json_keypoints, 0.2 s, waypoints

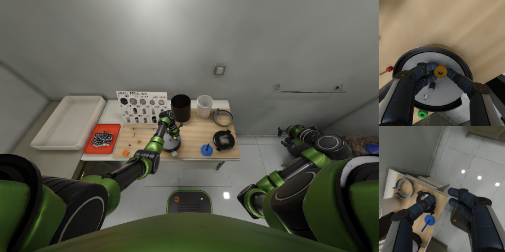R 404 -499 1216, 32 -15 -94, -87 -45 -22, 24, tips 0 -21 145, 12 20 146, -12 20 146. L 554 110 923, 4 4 -100, -75 -66 -6, 15, tips 0 16 144, 12 -17 147, -12 -15 145. Base. Head 0 58. Camera 103 -2 1822, 53 0 -85, 0 -100 0
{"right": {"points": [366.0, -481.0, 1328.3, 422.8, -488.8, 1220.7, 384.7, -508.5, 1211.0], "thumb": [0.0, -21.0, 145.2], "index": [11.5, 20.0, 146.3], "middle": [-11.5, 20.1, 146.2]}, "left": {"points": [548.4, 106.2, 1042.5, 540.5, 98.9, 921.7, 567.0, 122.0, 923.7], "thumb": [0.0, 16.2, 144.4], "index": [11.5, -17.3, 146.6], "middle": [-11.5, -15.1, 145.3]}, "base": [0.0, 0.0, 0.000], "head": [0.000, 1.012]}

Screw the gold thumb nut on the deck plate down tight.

{"right": {"points": [366.1, -480.6, 1328.3, 423.2, -488.4, 1220.8, 384.5, -508.5, 1211.0], "thumb": [0.0, -21.2, 145.0], "index": [11.5, 20.4, 146.2], "middle": [-11.5, 19.9, 146.2]}, "left": {"points": [548.3, 107.2, 1042.8, 545.6, 105.4, 922.5, 562.8, 115.6, 923.6], "thumb": [0.0, -12.5, 128.6], "index": [11.5, 8.7, 134.6], "middle": [-11.5, 4.4, 136.3]}, "base": [0.0, 0.1, 0.000]}
